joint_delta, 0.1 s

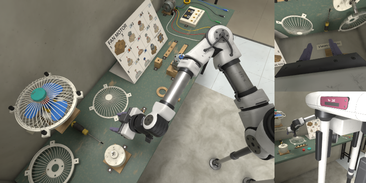R joints 41 109 -92 131 -128 73 -86, 731 179 201, 74 12 -66, -15 99 0, 56. Torso joints 631. Base. Camera 478 335 913, 31 -39 -87, -84 -53 -6

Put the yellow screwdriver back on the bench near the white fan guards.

R497496525506528538503500 T499 B500500500
